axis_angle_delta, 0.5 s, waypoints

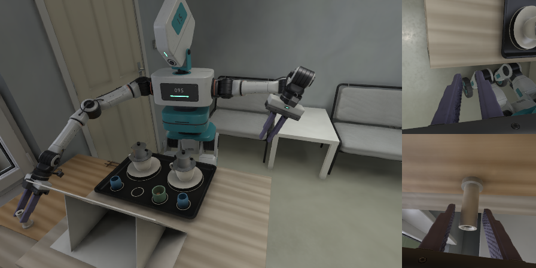R 722 -562 726, 66 -25 -71, 35 94 0, 48. L 401 427 1004, 0 -34 -94, 0 -94 34, 24. Base. Camera 1139 301 1438, -85 -16 -50, -17 98 -3

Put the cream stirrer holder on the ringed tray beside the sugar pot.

right position: 0.0 0.0 -0.3; gripper: 0.8
left position: 0.0 0.0 0.0
base: 0.0 0.0 0.0
